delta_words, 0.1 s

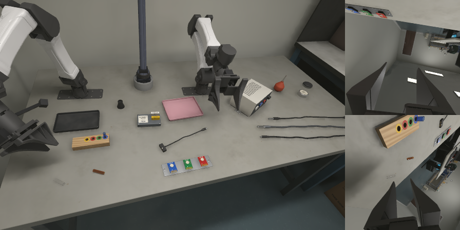R -327 538 347, 62 72 -32, 78 -60 16, 38. L 265 495 530, 11 15 -98, 99 -2 11, 75. Camera 646, 7 72 69, 99 -10 0

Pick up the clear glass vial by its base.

R right 3 down 3 near 9 tipnear 4 ccw 6 tipleft 4
